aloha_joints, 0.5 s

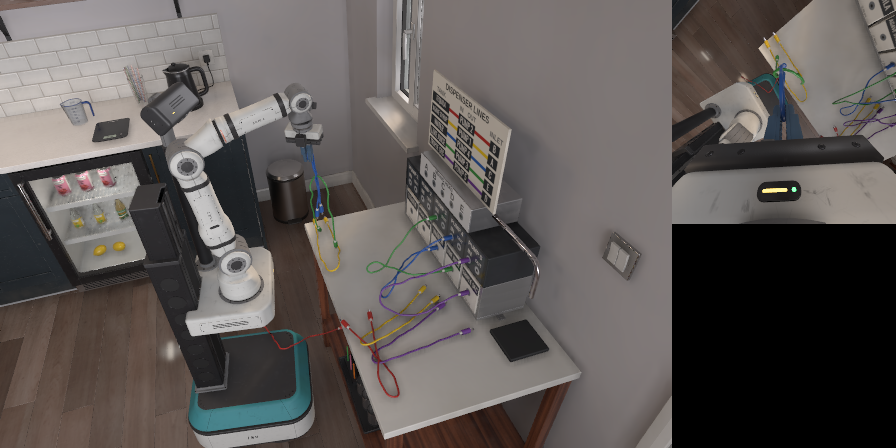R joints -16 -14 93 7 96 -52, 355 110 1199, 5 14 -99, 93 -37 0, 5. Torso joints 347. Base. Camera 334 -1244 1997, 6 78 -63, 99 -12 -6
[-0.272, -0.249, 1.631, 0.120, 1.673, -0.907, 0.05, 0.347, 0.000, 0.000, 0.000]

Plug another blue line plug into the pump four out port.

[-0.272, -0.250, 1.631, 0.121, 1.673, -0.907, 0.00, 0.347, 0.000, 0.000, 0.000]
